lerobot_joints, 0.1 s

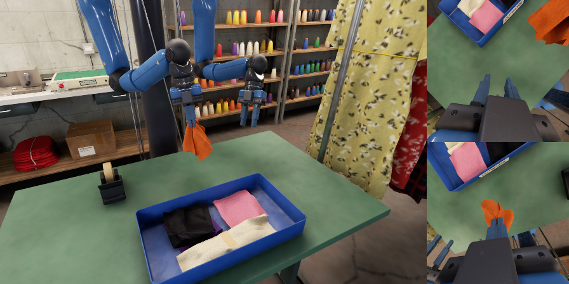R joints -32 7 113 0 -111 48, 430 0 222, 14 9 -99, -27 -95 -12, 3. L joints 17 -11 119 24 -93 -71, 425 227 172, 34 -32 -88, -83 -55 -12, 34. Torso joints 806. Base. Camera 1112 -232 548, -79 36 -49, 42 91 -1
{"right_j1.pos": -31.6, "right_j2.pos": 7.1, "right_j3.pos": 113.0, "right_j4.pos": 0.1, "right_j5.pos": -110.6, "right_j6.pos": 48.0, "right_grip.pos": 3, "left_j1.pos": 17.2, "left_j2.pos": -10.9, "left_j3.pos": 118.8, "left_j4.pos": 24.1, "left_j5.pos": -92.8, "left_j6.pos": -70.9, "left_grip.pos": 36, "t1.pos": 806.4, "forward.pos": 0.0, "left.pos": 0.0, "turn_left.pos": 0.0}

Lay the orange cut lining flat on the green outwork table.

{"right_j1.pos": -30.3, "right_j2.pos": 7.2, "right_j3.pos": 113.7, "right_j4.pos": 1.9, "right_j5.pos": -111.7, "right_j6.pos": 55.7, "right_grip.pos": 4, "left_j1.pos": 19.6, "left_j2.pos": -9.2, "left_j3.pos": 116.5, "left_j4.pos": 29.8, "left_j5.pos": -95.8, "left_j6.pos": -76.0, "left_grip.pos": 40, "t1.pos": 806.4, "forward.pos": 0.0, "left.pos": 0.1, "turn_left.pos": 0.0}
